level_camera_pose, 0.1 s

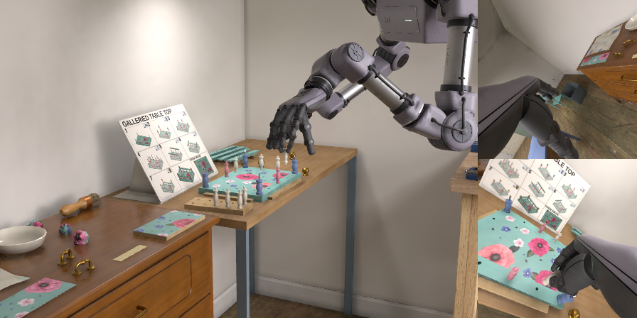R 159 476 2161, 0 100 0, -83 0 56, 7, tips 14 36 124, 22 59 125, 5 59 125, -12 43 56, -28 40 51. L 115 289 1340, -4 93 -35, 77 26 58, 96, tips 15 12 123, 26 -105 124, 5 -106 125, -16 -106 122, -40 -102 103. Base. Camera 604, 0 23 97, 100 1 0
R540619790500600500417500556007t500500500i500500500m500500500r500500500l500500500 L529572585496593465577526558096t500500500i500500500m500500500r500500500l500500500 B500500500

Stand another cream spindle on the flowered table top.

R541626791500600500420500560000t501510497i500495498m500495498
